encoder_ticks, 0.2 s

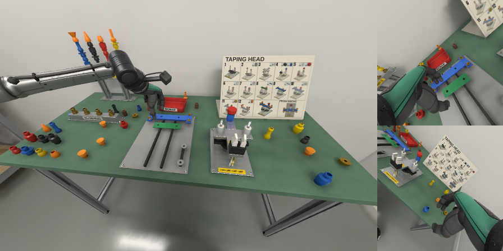R joints 92 125 -53 136 112 -71 6, 318 -378 216, -1 0 -100, 98 18 -1, 42, tips 15 18 124, 23 75 125, 7 75 125, -10 40 66, -21 39 59. L joints 115 56 -100 107 71 -66 52, 575 194 118, -1 1 -100, -100 6 1, 53, tips 15 -12 124, 23 -78 125, 6 -80 125, -10 -40 66, -21 -39 60. Torso joints 205. Base. Head 7 31. Camera 165 11 407, 75 10 -65, 12 -99 -2
3100,3468,1442,3596,3320,1238,2122,42,15,18,124,23,75,125,7,75,125,-10,40,66,-21,39,59,3359,2684,910,3264,2852,1292,2643,53,15,-12,124,23,-78,125,6,-80,125,-10,-40,66,-21,-39,60,205,0,0,2048,2127,2400

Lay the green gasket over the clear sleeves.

3100,3467,1445,3595,3322,1235,2122,42,15,19,124,23,75,125,7,75,125,-10,40,66,-21,39,60,3335,2658,886,3241,2816,1325,2684,49,15,-14,125,23,-77,125,6,-77,125,-10,-40,66,-21,-39,60,203,0,0,2048,2127,2400
